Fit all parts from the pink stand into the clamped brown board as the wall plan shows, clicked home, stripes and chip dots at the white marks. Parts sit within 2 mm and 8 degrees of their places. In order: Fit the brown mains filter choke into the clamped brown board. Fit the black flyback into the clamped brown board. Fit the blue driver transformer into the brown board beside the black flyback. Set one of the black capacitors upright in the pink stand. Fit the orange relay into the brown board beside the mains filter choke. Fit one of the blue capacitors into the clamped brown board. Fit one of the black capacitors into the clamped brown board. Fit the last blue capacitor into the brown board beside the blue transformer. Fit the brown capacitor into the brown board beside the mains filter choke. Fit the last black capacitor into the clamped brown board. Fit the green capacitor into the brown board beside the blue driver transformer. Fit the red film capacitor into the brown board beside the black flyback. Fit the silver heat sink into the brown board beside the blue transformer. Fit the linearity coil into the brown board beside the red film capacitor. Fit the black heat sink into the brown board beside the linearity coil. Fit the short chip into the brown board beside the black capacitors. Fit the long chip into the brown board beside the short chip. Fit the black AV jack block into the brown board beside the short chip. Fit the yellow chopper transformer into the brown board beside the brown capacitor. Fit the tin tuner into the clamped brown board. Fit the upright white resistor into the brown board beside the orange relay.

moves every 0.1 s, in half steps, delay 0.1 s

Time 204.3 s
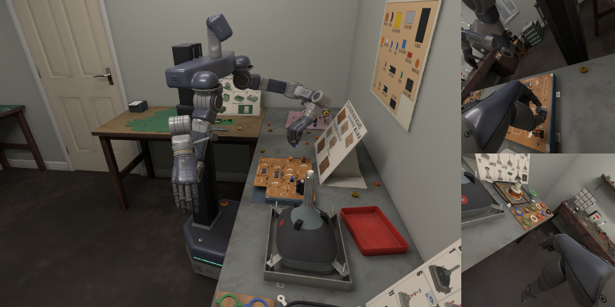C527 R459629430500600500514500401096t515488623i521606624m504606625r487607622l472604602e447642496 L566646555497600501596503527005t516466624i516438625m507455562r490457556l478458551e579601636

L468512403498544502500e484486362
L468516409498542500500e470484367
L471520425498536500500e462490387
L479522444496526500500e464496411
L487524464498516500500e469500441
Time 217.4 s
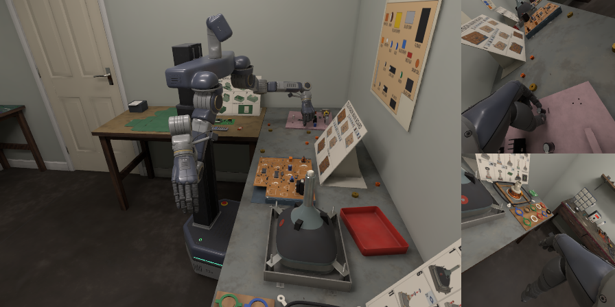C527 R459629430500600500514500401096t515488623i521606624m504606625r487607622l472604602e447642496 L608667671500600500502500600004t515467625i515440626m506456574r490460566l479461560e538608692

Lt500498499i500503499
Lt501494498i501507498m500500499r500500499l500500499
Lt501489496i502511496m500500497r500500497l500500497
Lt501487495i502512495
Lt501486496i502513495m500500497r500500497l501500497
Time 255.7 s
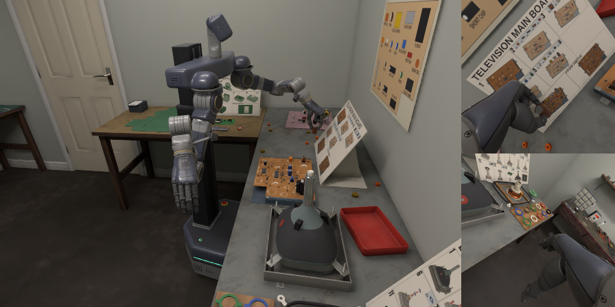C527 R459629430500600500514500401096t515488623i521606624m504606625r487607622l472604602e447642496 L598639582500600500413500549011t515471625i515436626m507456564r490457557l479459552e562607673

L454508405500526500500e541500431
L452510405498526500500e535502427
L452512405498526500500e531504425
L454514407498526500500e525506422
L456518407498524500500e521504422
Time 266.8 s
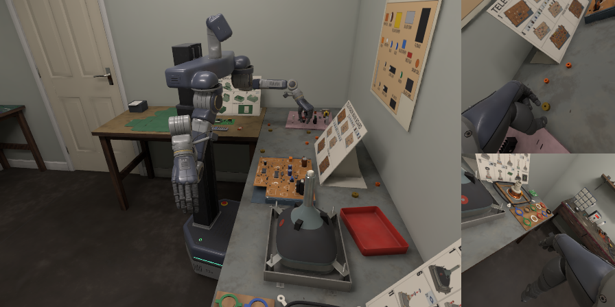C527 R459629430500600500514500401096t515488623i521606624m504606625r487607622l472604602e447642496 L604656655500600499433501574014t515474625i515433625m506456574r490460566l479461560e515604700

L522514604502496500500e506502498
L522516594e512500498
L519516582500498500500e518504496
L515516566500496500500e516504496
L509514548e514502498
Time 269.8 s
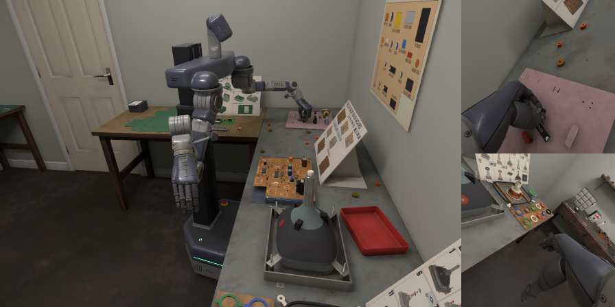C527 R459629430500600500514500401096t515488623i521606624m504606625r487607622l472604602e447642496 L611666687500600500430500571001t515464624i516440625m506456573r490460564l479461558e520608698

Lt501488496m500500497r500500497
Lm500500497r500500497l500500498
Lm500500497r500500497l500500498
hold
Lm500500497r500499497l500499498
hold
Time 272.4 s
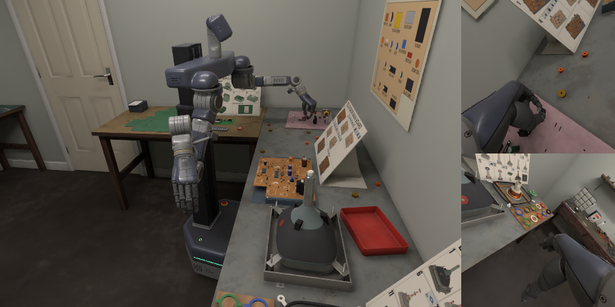C527 R459629430500600500514500401096t515488623i521606624m504606625r487607622l472604602e447642496 L611652663501600500429500570001t515464624i516440625m507455562r490458556l478458551e519601700

L488492390498498500500e522492498
L484492392e530488497
L480492392e538490493
L476494394498498498500e542492489
L472496393t502489496r500499500
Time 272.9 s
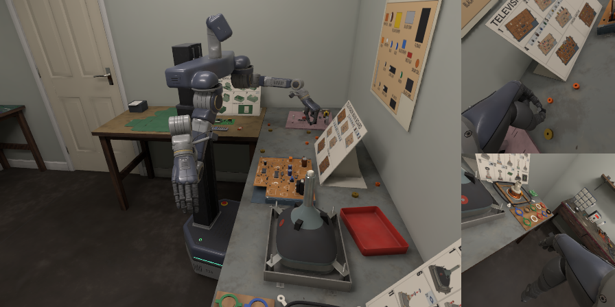C527 R459629430500600500514500401096t515488623i521606624m504606625r487607622l472604602e447642496 L607651632501600500428500570001t515464624i516440625m507455562r490458556l478458551e527599699

L470496395498498500500
L466496395
L462496397500498500500
L458496399e565514459
L454498401e567516451
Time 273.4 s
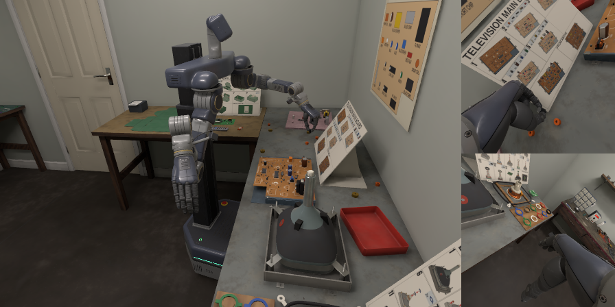C527 R460629430500600500514500401096t515488623i521606624m504606625r487607622l472604602e447642496 L599650603501600500427501569001t516464624i516440625m507455562r490457556l478458551e542600693

L450498403498498500500e565524441
L448498405e563530431
L444498407500498498500e565526421
L440500409e564524411
L436500411e558524403
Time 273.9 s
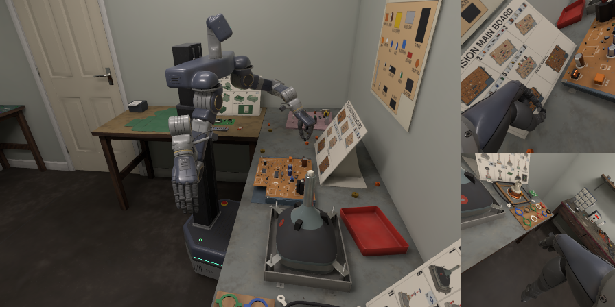C527 R459629430500600500514500401096t515488623i521606624m504606625r487607622l472604602e447642496 L584650576502600499426502568001t516464624i516440625m507455562r490457556l478458551e560607676

L432500413498498500500e550522397
L429502417e540520389
L427504419e530520385
L423504423500498500500e520518380
L421506427e508516380
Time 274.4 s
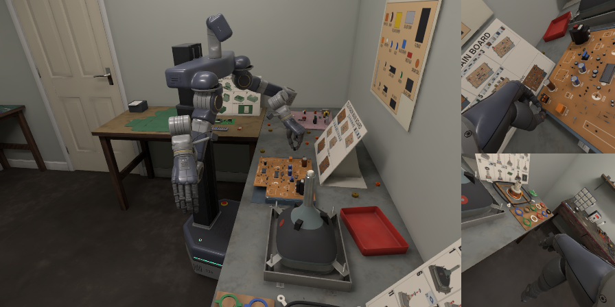C527 R459629430500600500514500401096t515488623i521606624m504606625r487607622l472604602e447642496 L565650552502600499425502567001t516464624i516440625m507455562r490457556l478458551e573613646

L421510431e498516386
L429512443498498498500e490514404
L441514457e485512426
L457518471
L470520483
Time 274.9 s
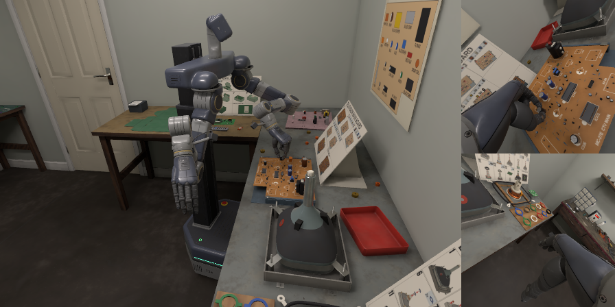C527 R459630430500600500514500401096t515488623i521606624m504606625r487607622l472604602e447642496 L546654536503600499424503565001t516464624i516440625m507455562r490457556l478458551e572616618

L484518492
L494518498
L498516502
L500510502
L500506502
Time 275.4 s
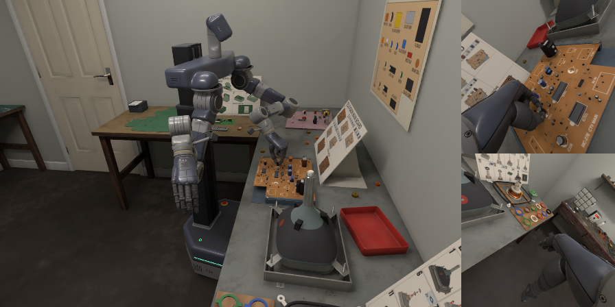C527 R459630430500600500514500401096t515488623i521606624m504606625r487607622l472604602e447642496 L544659534503600498424503565001t516464624i516440625m507455562r490457556l478458551e570619614

hold
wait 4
L500498504
hold
hold
hold
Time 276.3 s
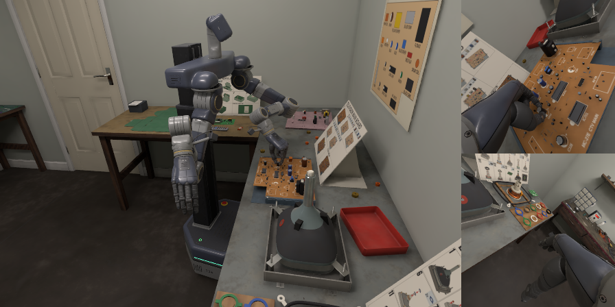C527 R459630430500600500514500401096t515488623i521606624m504606625r487607622l472604602e447642496 L544659534502600498424503565001t516464624i516440625m507455562r490457556l478458551e570620615

L498500502
L498502504500502500500
L498504504
hold
L500502502
L498504502
L498504502
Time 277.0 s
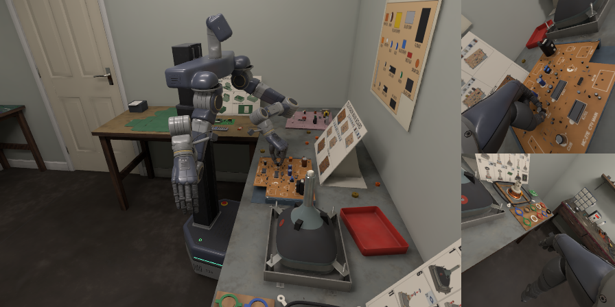C527 R459630430500600500514500401096t515488623i521606624m504606625r487607622l472604602e447642496 L544660534502600498425503566001t516464624i516440625m507455562r490457556l478458551e570620615

L500504502
L500504502
hold
hold
Lt503483495i503519493m500500501
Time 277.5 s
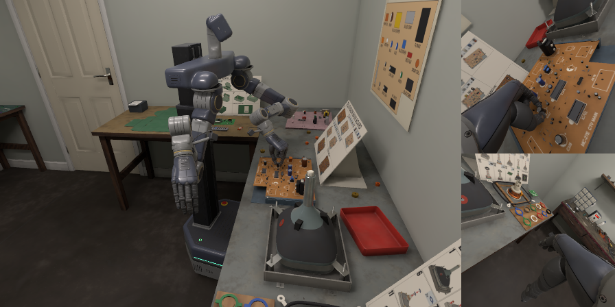C527 R459630430500600500514500401096t515488623i521606624m504606625r487607622l472604602e447642496 L544661534502600498425503566001t516464624i516440625m507455562r490457556l478458551e569620615

L500504502t503479492i504523490
L500508502
L500512504t503478491
L500512504
hold
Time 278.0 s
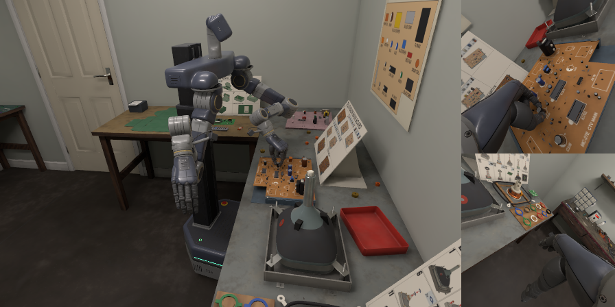C527 R459629430500600500514500401096t515488623i521606624m504606625r487607622l472604602e447642496 L544661534503600498425503566000t516463624i516441625m507455563r490457556l478458551e569620616

hold
hold
L498510502t504475489i505526488
L500514502t504474488i505527487
L500516504e502498502
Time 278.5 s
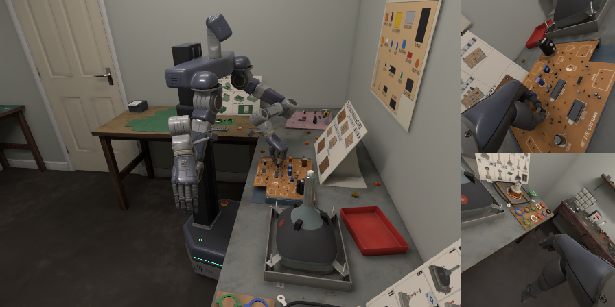C527 R459630430500600500514500401096t515488623i521606624m504606625r487607622l472604602e447642496 L544661534503600498425503566000t515463624i516441625m507455563r490457556l478458551e569621616

L500516504
Lt504474489m500500499
hold
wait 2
L498508502
L498502502
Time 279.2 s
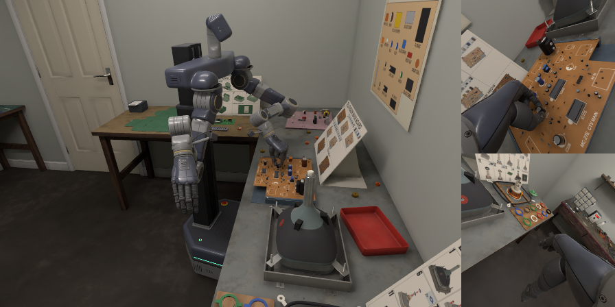C527 R459630430500600500514500401096t515488623i521606624m504606625r487607622l472604602e447642496 L544662534503600498425504566000t516463624i517441625m507455562r490457556l478458551e569620616

L498500502
L498496502
hold
hold
hold
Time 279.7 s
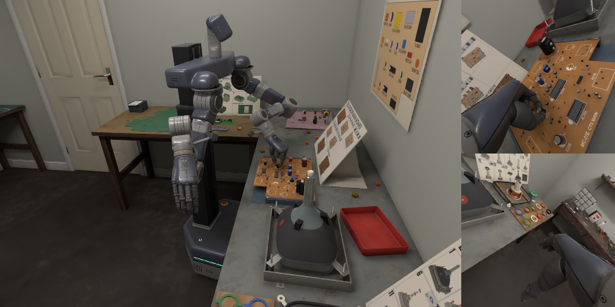C527 R459630430500600500514500401096t515488623i521606624m504606625r487607622l472604602e447642496 L544662534502600499425503566000t516463624i517441625m507455562r490457556l478458551e570620615

Lt502486495i502514494
Lt500501500i500501500
Lt500502500i500499500
Lt500503500i500498500
Lt500503500i500497500
Lt500508500i499493500m500501503r500501502l500501501
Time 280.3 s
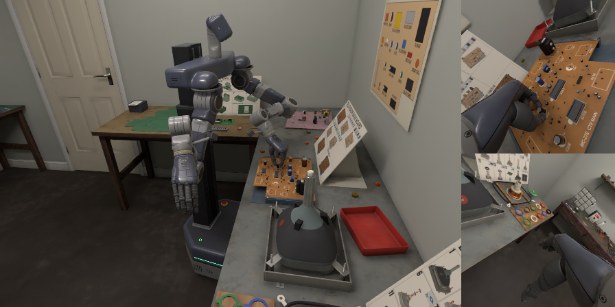C527 R459630430500600500514500401096t515488623i521606624m504606625r487607622l472604602e447642496 L544662534502600498425503566005t515466624i517438625m507455562r490457556l478458551e570620615

Li499493500m500502507r500501504l501503503
Li499496500m500501509l500501504
Lt500503500r500501506l500501503
Lm500499505r500501505l501501505
Lm500500502r500501505
